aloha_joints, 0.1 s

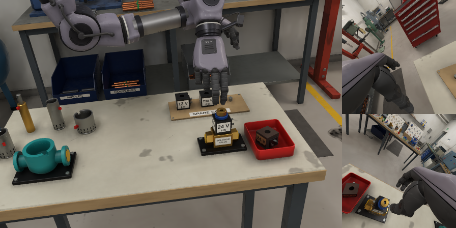R joints 16 -4 77 -39 -103 104, 456 -350 173, 1 -1 -100, -32 -95 0, 47, tips 15 16 124, 23 78 125, 5 78 125, -11 40 63, -27 39 56. L joints 29 -15 55 159 49 -168, 623 2 134, 0 0 -100, -100 0 0, 96, tips 15 12 123, 26 -105 124, 5 -106 125, -16 -106 122, -40 -102 103. Torso joints 696. Camera 156 -1024 589, 21 82 -54, 95 -30 -8
[0.509, -0.269, 0.956, 2.783, 0.847, -2.935, 1.00, 0.015, 0.012, 0.123, 0.026, -0.105, 0.124, 0.005, -0.106, 0.125, -0.016, -0.106, 0.122, -0.040, -0.102, 0.103, 0.282, -0.063, 1.336, -0.689, -1.806, 1.820, 0.49, 0.015, 0.016, 0.124, 0.023, 0.078, 0.125, 0.005, 0.078, 0.125, -0.011, 0.040, 0.063, -0.027, 0.039, 0.056, 0.696]

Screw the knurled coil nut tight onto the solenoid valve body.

[0.507, -0.269, 0.958, 2.782, 0.847, -2.935, 1.00, 0.015, 0.012, 0.123, 0.026, -0.105, 0.124, 0.005, -0.106, 0.125, -0.016, -0.106, 0.122, -0.040, -0.102, 0.103, 0.179, -0.024, 1.540, -0.682, -1.787, 1.613, 0.69, 0.015, 0.005, 0.124, 0.024, 0.089, 0.125, 0.005, 0.089, 0.125, -0.011, 0.040, 0.066, -0.028, 0.039, 0.058, 0.696]
